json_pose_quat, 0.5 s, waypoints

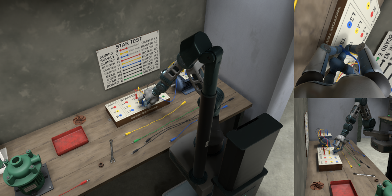R 594 99 851, 53 27 -80, 83 -34 44, 0, tips 0 -16 157, 23 0 160, 0 -23 98, 0 0 147. Base. Camera -532 624 2006, 67 -32 -67, -49 -87 -7
{"arm": {"position": [0.594, 0.099, 0.851], "rotation": [0.055, 0.758, 0.571, 0.311], "gripper": 0.000, "thumb": [0.000, -0.016, 0.157], "index": [0.023, 0.000, 0.160], "middle": [0.000, -0.023, 0.098], "ring": [0.000, 0.000, 0.147]}, "base": [0.000, 0.000, 0.000]}

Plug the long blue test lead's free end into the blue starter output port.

{"arm": {"position": [0.594, 0.099, 0.848], "rotation": [0.058, 0.765, 0.561, 0.309], "thumb": [0.000, -0.017, 0.157], "index": [0.006, 0.000, 0.153], "middle": [0.000, -0.024, 0.098], "ring": [0.007, 0.000, 0.143]}, "base": [0.000, 0.000, 0.001]}
